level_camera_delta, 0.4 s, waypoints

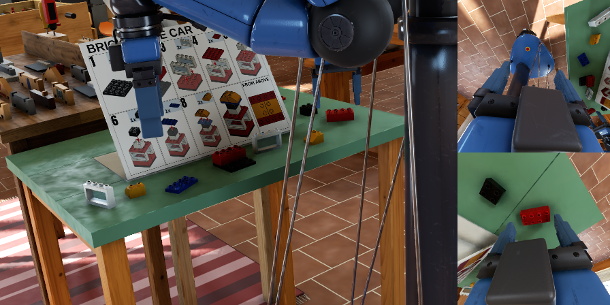R 216 412 1449, 0 100 0, 100 0 -6, 82. L -137 252 888, 0 100 0, -9 0 100, 94. Base. Camera 460, -3 34 94, 99 10 0

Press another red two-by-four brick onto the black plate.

R503501502500503500500 L500500500500500500500
